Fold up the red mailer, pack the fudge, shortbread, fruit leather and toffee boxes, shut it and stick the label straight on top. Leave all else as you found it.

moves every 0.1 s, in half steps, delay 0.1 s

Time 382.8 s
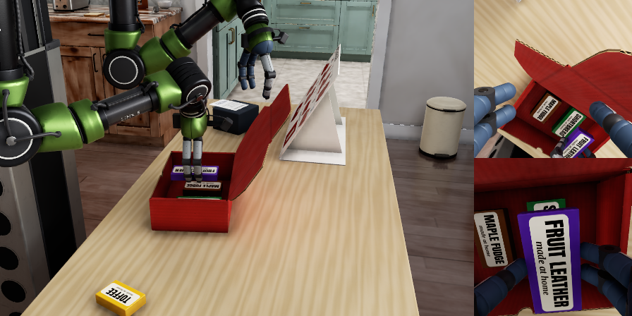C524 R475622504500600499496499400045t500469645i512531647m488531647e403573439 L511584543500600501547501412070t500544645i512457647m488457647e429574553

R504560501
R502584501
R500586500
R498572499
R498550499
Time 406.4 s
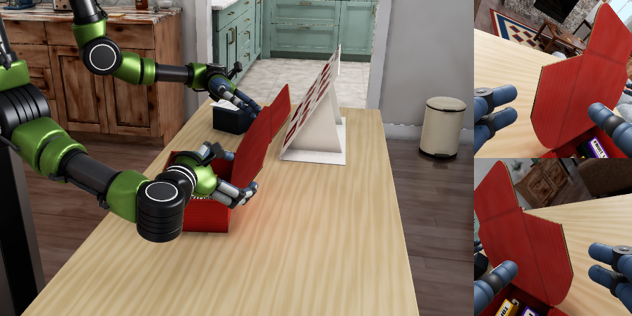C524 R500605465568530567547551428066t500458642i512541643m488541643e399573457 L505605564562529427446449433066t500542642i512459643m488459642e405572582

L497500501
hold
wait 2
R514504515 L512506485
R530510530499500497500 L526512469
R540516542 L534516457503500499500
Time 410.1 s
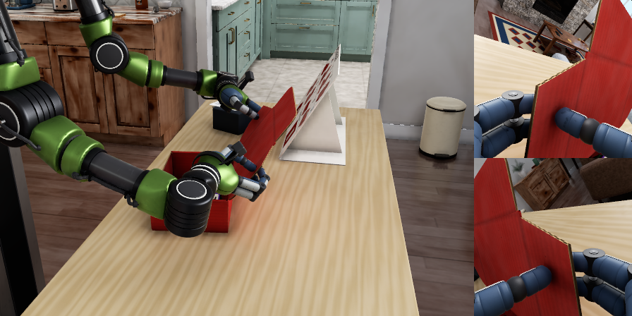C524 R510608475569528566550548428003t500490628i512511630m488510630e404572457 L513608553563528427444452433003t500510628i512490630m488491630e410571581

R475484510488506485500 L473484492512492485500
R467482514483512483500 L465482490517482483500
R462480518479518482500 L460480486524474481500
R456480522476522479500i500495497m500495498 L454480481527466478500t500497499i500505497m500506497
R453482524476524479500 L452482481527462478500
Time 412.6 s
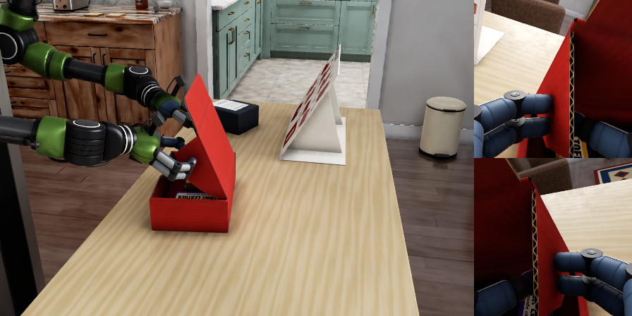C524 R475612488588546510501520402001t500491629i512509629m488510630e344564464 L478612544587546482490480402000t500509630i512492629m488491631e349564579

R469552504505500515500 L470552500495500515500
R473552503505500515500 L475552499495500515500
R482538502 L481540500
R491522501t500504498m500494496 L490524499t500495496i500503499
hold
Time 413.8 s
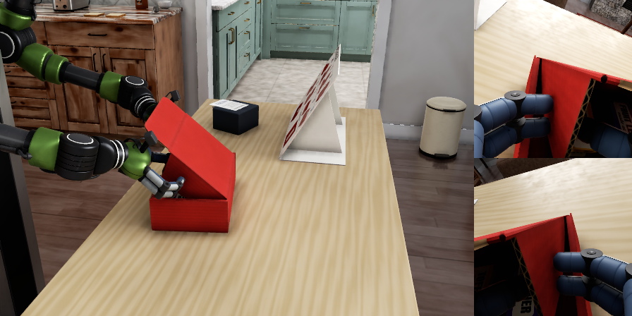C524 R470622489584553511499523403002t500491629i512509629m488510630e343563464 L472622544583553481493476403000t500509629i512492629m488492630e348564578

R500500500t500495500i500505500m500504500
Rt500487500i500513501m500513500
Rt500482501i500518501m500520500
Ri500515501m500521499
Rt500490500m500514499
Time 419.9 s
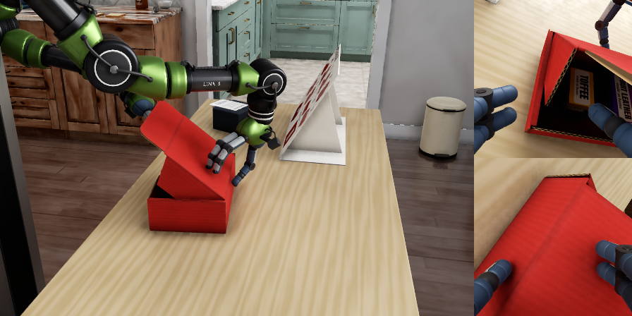C524 R493625508445574461452434442082t500451646i512549647m488550647e437556486 L457617546569571487502480402066t500542641i512459642m488459642e336556583

L476488502509482558500
L455484501507482564500
Rm500492500 L429480496506482566500
L403474480506482561500
R494502498501502496500 L384470461504484554500
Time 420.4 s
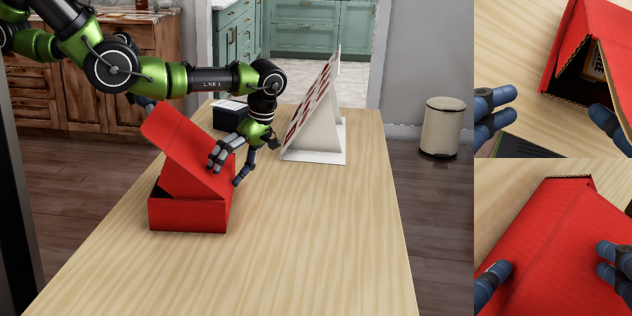C524 R493625508445574461452434442081t500451646i512549647m488549647e437556486 L448615546533594497520490402066t500542641i512459642m488459642e343560589

R491506497509510486500 L384466437503486550500
R484510496518518474500 L400468422502486547500
R480514495527520467500 L454492422500490536500
R479518493531518460500 L508520431
R480520491534514459500 L545546444
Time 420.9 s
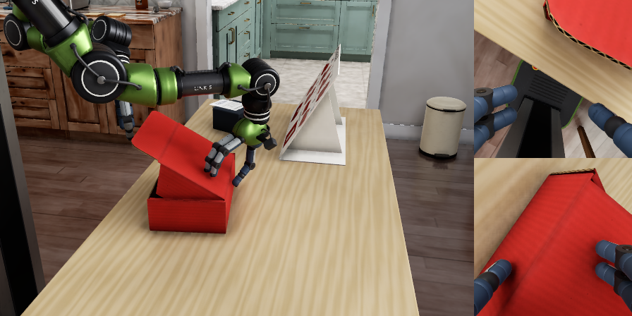C524 R492627508451582470442443441081t500451646i512549647m488548646e429561482 L430610536505600501529499404066t500542641i512459642m488459642e352562602

R483520489534510459500 L559554455
R486514493526506469500 L547544470
Lt500506501
Ri500499500m500498501 Lt500511501
Rt500505500m500500501 Lt500514502
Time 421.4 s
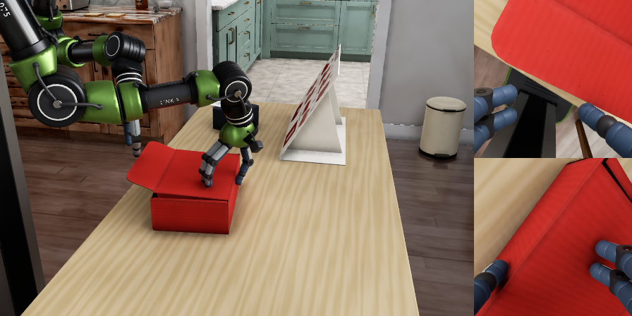C524 R491629507470595489428470438082t500447645i512549647m488542646e414569474 L437618528499600501529501404056t500532640i512459642m488459642e363567595

Rt500502500m500498500 Lt500516502
Rt500506500i500497500 L510498497t500517501
Rt500510501i500494500m500495499 Lt500516501
Rt500512501 L511498498t500516500
R492506497501496503500t500511501 L529500496t500515500
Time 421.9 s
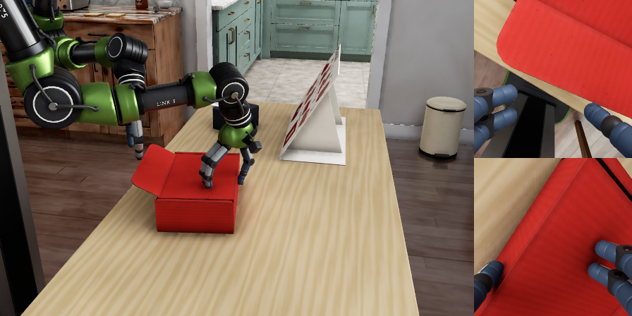C524 R491629507471595490427472438083t500444645i512548646m488541646e412570474 L438619527499600500529501404062t500539641i512459642m488459642e363568594

R499506496498494506500m500498500 L547506493499498496500t500515500
R503506492497492508500t500510501i500497500 L544518495
R503506492499490510500m500501500 L529534497t500513501
Rt500517502i500499500m500499500 L515546501t500512501
R489508496499492508500t500523502i500496500m500497500 L508552503
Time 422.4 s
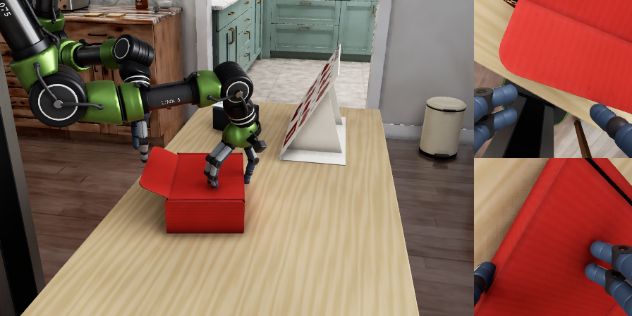C524 R494629506471595489428471437088t500436643i512544646m488538646e416568474 L441621527499600499527500404068t500544641i512459642m488459642e365569592

R484508496t500525502i500495500m500495499 L510554501t500509501
Rt500526502i500495500 L517552500
Rt500525502m500497500 L524550498t500507500
Rt500524502i500496500m500499500 L530546498499492496500t500505500
Rt500523502m500500501 L539542497t500504500
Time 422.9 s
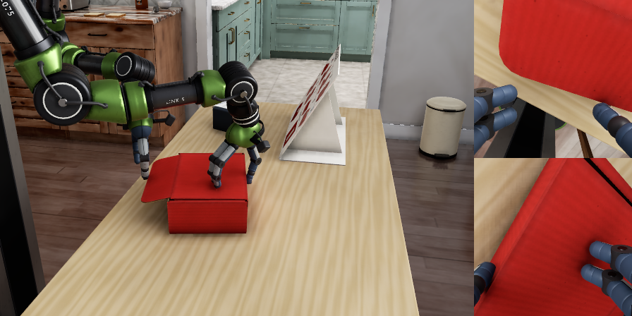C524 R495628506470595489428470437084t500437643i512543646m488534645e417568475 L441632527499600500527501404070t500547642i512459642m488459642e366569591

Rt500522502i500497500m500501500 L544536497t500503500
Rt500521502 L537522498
Rt500512501i500499500m500501500 Lt500500499
Rt500510502i500500501m500503501 Lt500499499
Rt500508502i500501501m500504501 L504502501t500498500
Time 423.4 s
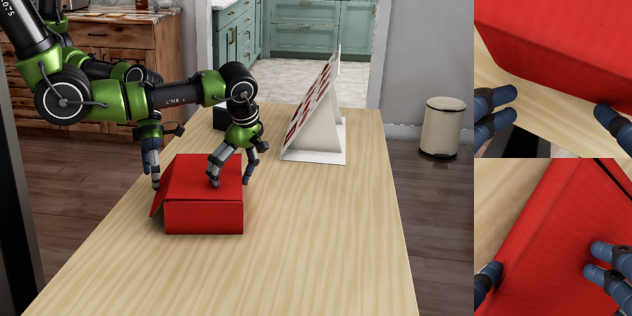C524 R494629506469594488429469437079t500444644i512544646m488536645e416568475 L446637526500600499528499404071t500547642i512459642m488459642e368570588

R489506496498496506500t500507502i500502501m500504501 L486490503t500497500
R490504499495496509500t500507501m500503500 L466474505
R490504499495496509500t500510501i500500501m500500499 L449464505t500496500
Rt500511501i500497500m500497500 L439460504
Rt500505500i500503499m500508500 L439458506t500497501
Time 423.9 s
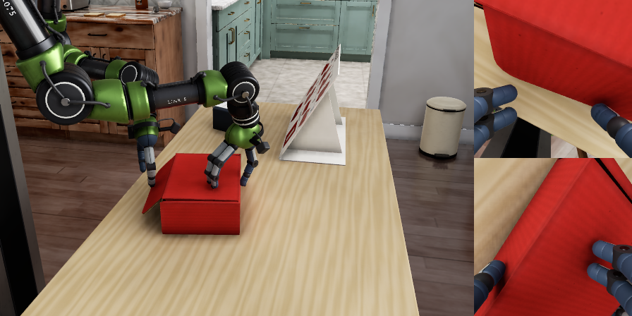C524 R493629506467593486431466437080t500446645i512546647m488540646e417568475 L443635526501600499529499404068t500544641i512459642m488459642e366569591

Rt500503500 L441456504
L459466502t500499500
Ri500503500
Rt500502500
Lt500501500
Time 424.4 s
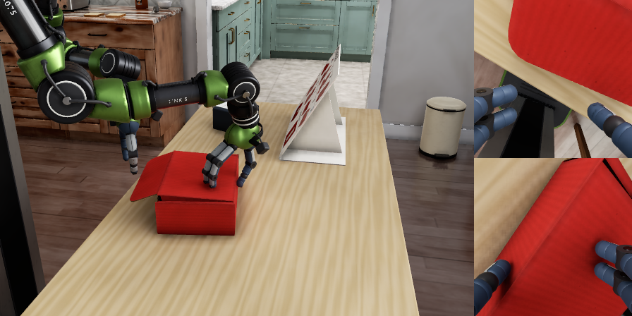C524 R492629506465593485432464436081t500450645i512549646m488548646e418568475 L433627527501600500530499405065t500541641i512459642m488459642e361566599

hold
R498498499t500502500 L496500499
L491500501500502500500
R498500499i500499500 L487500502501502503500
hold
hold
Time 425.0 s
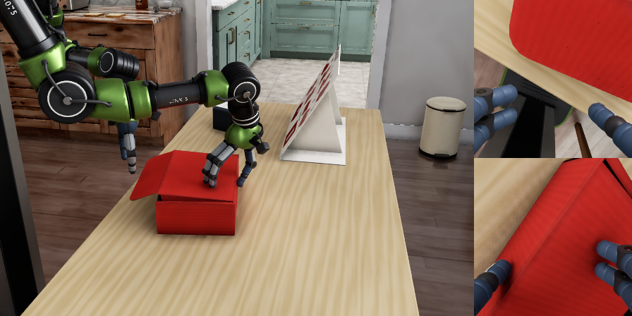C524 R493629506465593485432464436081t500451645i512549646m488548646e418568475 L432627528500600500529500404066t500542641i512459642m488459642e361566600

hold
Ri500498501
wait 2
Ri500497500 L501512492
Ri500497500 L501526485500498500500
L503538480500496500500
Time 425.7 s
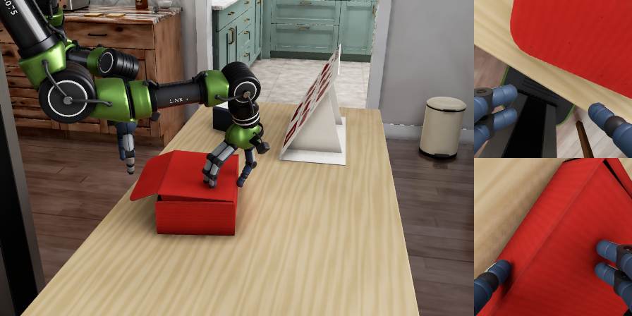C524 R493629506465592485432464436081t500451645i512549647m488548646e418567476 L432629527500600500529500404066t500542641i512459642m488459642e362566600

R496500499500500500500i500497500 L504538478
R498500495499502502500i500496500 L511532483501496498500
R499498491497502503500 L517520489
R501496492493502508500 L522500493499498496500
R504492495489500513500t500502501 L523482495502498494500
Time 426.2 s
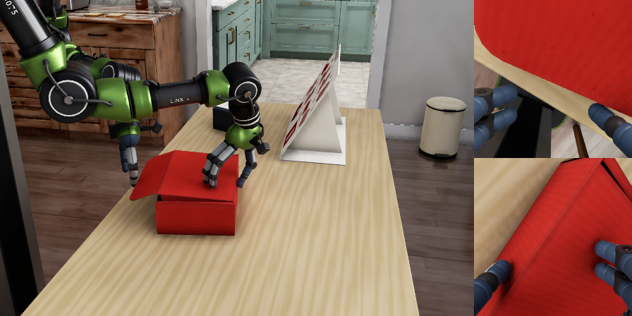C524 R493629505463592484432462438080t500451645i512547647m488548646e419567476 L434635524500600500531500405066t500542641i512459642m488459642e365568598

R504490499485498518500i500500501 L522470497503500492500
R506490502483496519500i500502500 L524466498503500491500
R505492504484494520500 L530466498502500488500
R503494503485492518500t500504500 L535466498504498484500
R504494501488492517500 L539468497506498483500
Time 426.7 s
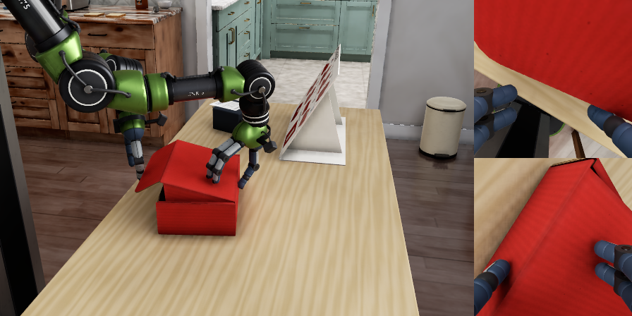C524 R494627505454585475438449441081t500449646i512548647m488548646e427563479 L439629524506600502531500405065t500541641i512459642m488459642e366568597

R502494501488490515500 L541472498506498483500
R502494501489490513500t500505500 L544478497506498483500
R500494500491490514500 L547484498507498481500t500502500
R499496502492492510500 L550490497507498481500
R497498501495492509500t500506500m500499501 L550492497505498480500
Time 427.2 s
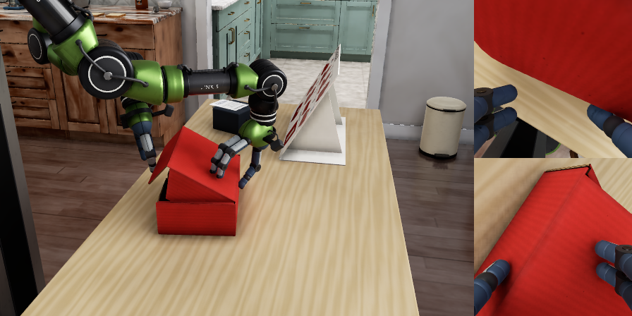C524 R495626505448577465447438442082t500449646i512548647m488549646e436557484 L448625524518598506531500405065t500541641i512459642m488459642e369569595

R496500501495494507500 L550494497504498482500t500502500
R496500499t500506500m500498501 L546494495504498482500
R494500498499496502500m500497501 L535496498t500503500
R494502498m500496501
Rm500495501
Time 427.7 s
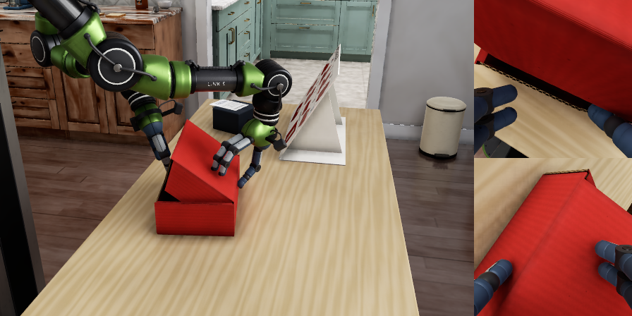C524 R496625506446574461452434442081t500452645i512548647m488551646e439555486 L456625523527596509531500405066t500542641i512459642m488459642e371570592

Rm500494501
Rt500503500
Rm500493501
Rm500492501
R494504494503500497500t500502500 L501496496501500498500
R493504489506502494500m500491501 L502494494501502498500t500501499
R491506488510504491500 L502494494499502496500
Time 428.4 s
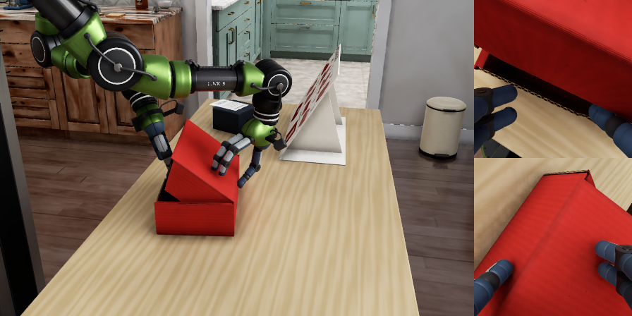C524 R496625506446575461451435442080t500452645i512548647m488551647e439555486 L457625523528596510531500405066t500542641i512459642m488459642e371570592

R491508490511506487500m500490501 L499494496
R488512492512508485500t500501500 L497494497500500494500
R487512493514508484500 L494494498502500494500t500502500
R487512493514508484500t500499500 L492496497503498492500t500501501
R489510494514508484500t500498500m500492500 L490498499501498492500t500501501
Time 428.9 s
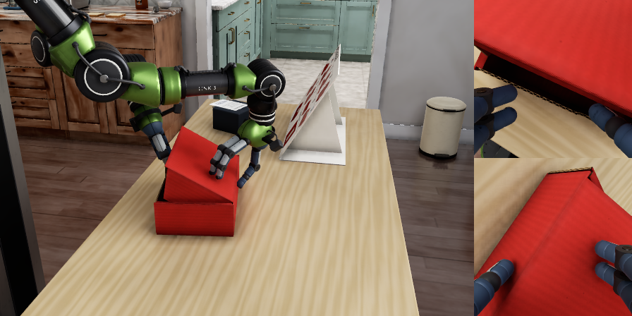C524 R495626505450581469444442440078t500453645i512548647m488548647e433559482 L456624523531595510530500405066t500542641i512459642m488459642e371570593

R491510495512506485500 L490498499501498492500
R491508495511504487500t500498500 L490498499501500492500
R491508495509504486500 L492496499503500491500
R493508495509502486500 L492496499503500491500
R492510497509502486500m500494501 L492496499
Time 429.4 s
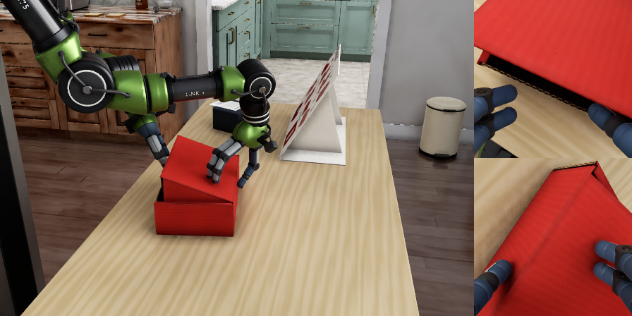C524 R494627504457587477437452439079t500451645i512548647m488546646e425564478 L454624523536593512530500405066t500542641i512459642m488459642e370569596

R492510497511502487500m500495501 L492498499501500492500
R493512495511502487500 L494498498501498492500
R493510495510502489500 L494498498
R493510495m500495501 L496496499500498494500
R493508495505500493500m500496501 L496494499
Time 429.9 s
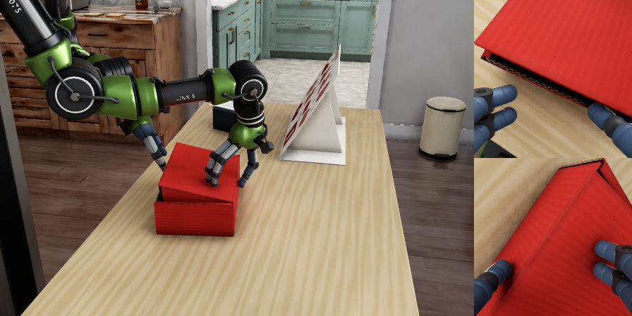C524 R494628504462591482434459437079t500451645i512548647m488546647e422566476 L453625523539591513530500405065t500541641i512459642m488459642e371569598

L485482499t500502500
Rm500497501 L475468499
Rm500498501 L475446499
Rm500499500 L480434501t500501500
R496502499m500499500 L489444500500500500500t500499500
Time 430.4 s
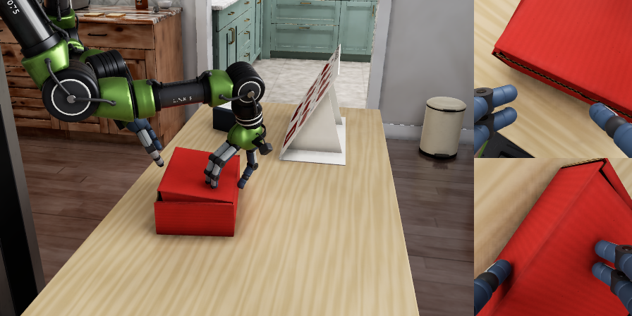C524 R493628504463591483433461437079t500450645i512548647m488545647e420567476 L450619523541591513531500405067t500543641i512459642m488459642e370568602

Rm500501500
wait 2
Rm500502500
hold
Rm500502500
Rm500502500
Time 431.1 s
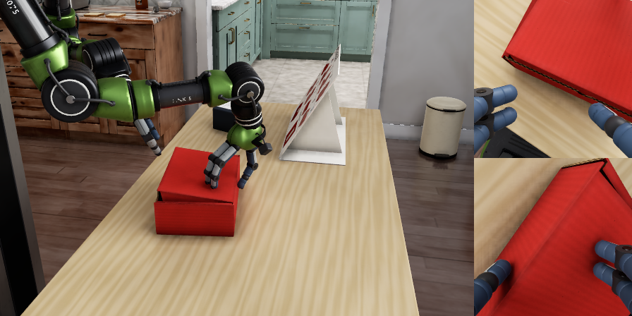C524 R493629504464592483433462437080t500450645i512548647m488548647e420567475 L449614523540591513531500405066t500542641i512459642m488459642e370568602

Rm500502500
L497498497
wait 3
R494504498506502494500
R494506498510504489500
R491510495514504484500
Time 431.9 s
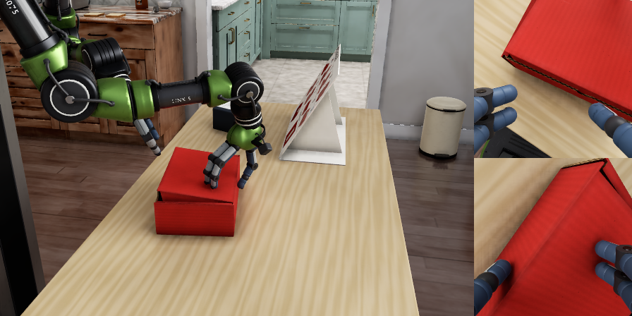C524 R493629504464592483433462436081t500450645i512548646m488548647e419567475 L449614523540591513531500405066t500542641i512459642m488459642e371568602

R493510495515504482500 L500500500499500502500
R491510495 L511504506497500514500
L522508510492500527500
L531512513489500536500
L535514515488500540500
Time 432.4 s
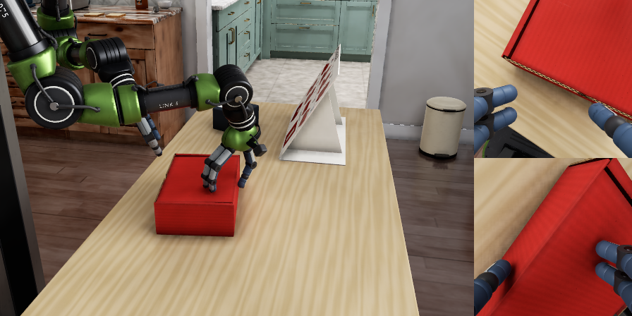C524 R493629504472596490429473436081t500450645i512548646m488549647e413569473 L450615524533594511531500405066t500542641i512459642m488459642e369569597

L534522512488500540500
L531530509487500538500
Ri500499502 L528540506488500534500
L523544502490500528500
L515542501493500521500
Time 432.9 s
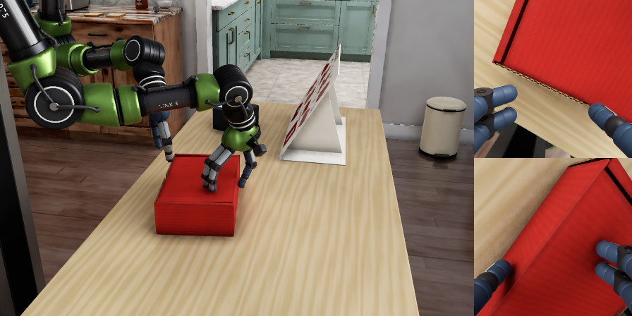C524 R493629504472595490429472436081t500450645i512549646m488549647e413569473 L456620526509600503531500405066t500542641i512459642m488459642e372571586

L506536500
L503530499
L500524500
Ri500498501 L498516499
hold
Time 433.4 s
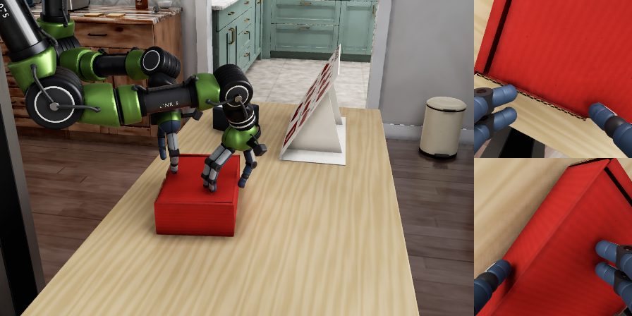C524 R493629504472595490429472436081t500450645i512549647m488549647e413569473 L458627526500600500531500405066t500542641i512459642m488459642e376572582

hold
L498506499
hold
hold
R501486498 L498478499
R505464498505500498500 L499452502500504500500t500496494i500505495m500505494
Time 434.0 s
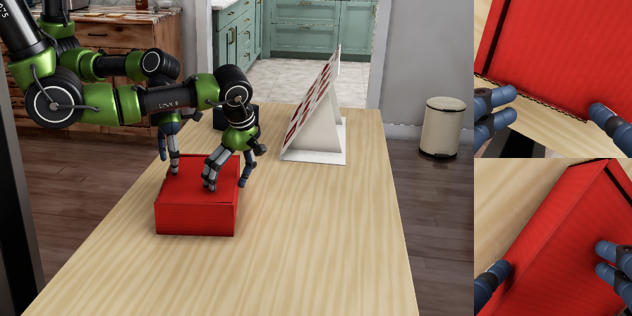C524 R493629503472595490429472436081t500450645i512548647m488549647e413569473 L458627526500600501531501405066t500542641i512459641m488459642e376572582

R507442498505494498500 L502432518508522503500t500488488i500513489m500512489
R505430498503484497500i500501500 L504432536516544504500t500488489m500512489
R502434501501472498500i500501499 L506452560527566503500t500489493i500510493m500510493
R499442502500464500500t500504500i500498499m500496500 L508476577532582501500t500502500i500497500m500498500
R499438502500466500500t500512490i500489490m500488490 L511498595537590498500t500495498i500503498m500503499
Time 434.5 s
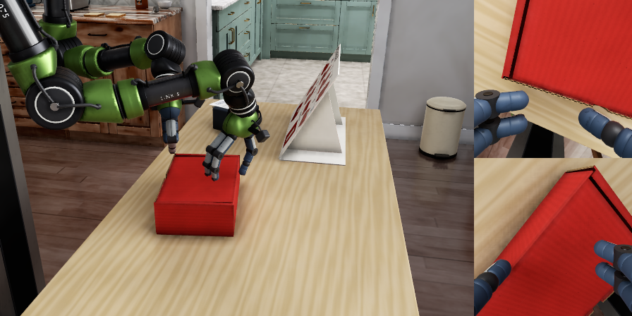C524 R494619503474596489434474429080t500450645i512547647m488549647e415569473 L459617532500600509507509401039t500529630i512473631m488473631e380573579

R497432501500472500500t500512489i500488488 L513514607538594495500t500498499i500501499m500501499
R498444499t500513486i500487486m500487486 L514526620535592491500t500494497i500505498m500504498
Rt500511491i500490491m500489491 L519534632532586488500t500494497i500505498m500505498
Rt500511494i500490495m500489494 L519544643526574486500t500500501i500500501m500500501
Rt500503500i500499500m500499500 L521550650522562487500t500498500i500501500m500502500
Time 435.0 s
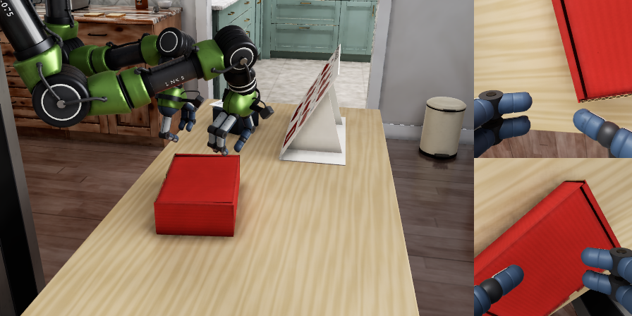C524 R494609503476596486446474420044t500469631i512530632m488530632e416568474 L463620555518594528451533419031t500524627i512476629m488475629e378573578

Rt500504499i500497499m500497499 L523552655517550487500t500501502i500501501m500501501
Rt500504500i500496500m500496500 L522548659515544488500t500498500i500502500m500502500
Rt500503498i500497498m500497498 L521542662513542488500t500501501i500500501m500500501
Rt500505497i500496498m500495498 L520532664514542486500i500500501m500500501
Rt500501499i500499499m500499499 L516522663514546484500
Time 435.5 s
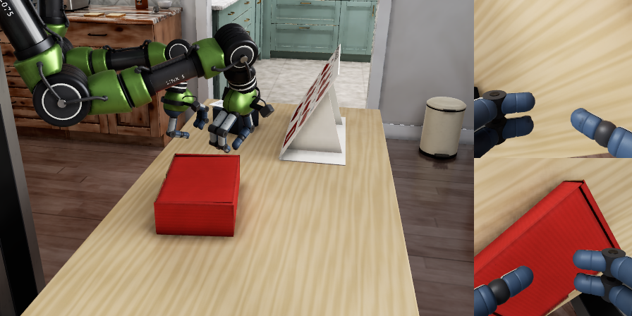C524 R494609503476596486446474420032t500475629i512524630m488524631e417568474 L468630586535590527431545443030t500524629i512476631m488476631e374572573

Rt500503499i500498499m500498499 L514510662513550481500
Rt500500502i500499501m500500501 L510500656514554479500
Rt500501500m500499500 L507490651513558477500i500500499m500500499
Rt500499501i500501501m500501501 L504484644511560476500
R498498499i500500501m500500501 L503480639509562476500
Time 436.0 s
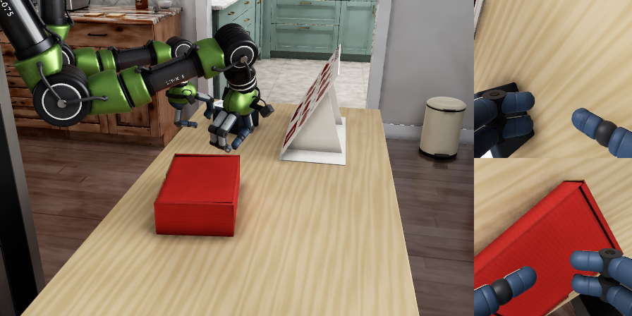C524 R494609503476596486446474420028t500477629i512523630m488523630e417568474 L471631614553583518423556470031t500525630i512476631m488476631e379573569

L501478639508564473500
L501476639506568472500
L501474640502572471500
L501472640498574470500
L500474638496574471500
